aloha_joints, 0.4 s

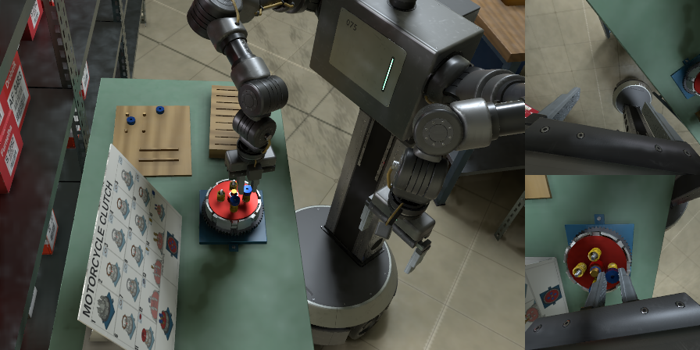R joints 103 -4 -110 91 -69 13 117, 485 15 121, 0 0 -100, -93 37 0, 22. L joints -30 137 33 116 -64 31 149, 448 390 293, 0 0 -100, 0 -100 0, 110. Torso joints 777. Camera 1080 665 1151, -47 -48 -74, -78 62 9
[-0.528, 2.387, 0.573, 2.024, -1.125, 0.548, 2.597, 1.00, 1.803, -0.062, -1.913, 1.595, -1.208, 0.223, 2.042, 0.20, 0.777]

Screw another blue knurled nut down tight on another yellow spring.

[-0.528, 2.386, 0.573, 2.025, -1.125, 0.547, 2.597, 1.00, 1.787, -0.058, -1.887, 1.589, -1.237, 0.210, 2.799, 0.10, 0.777]
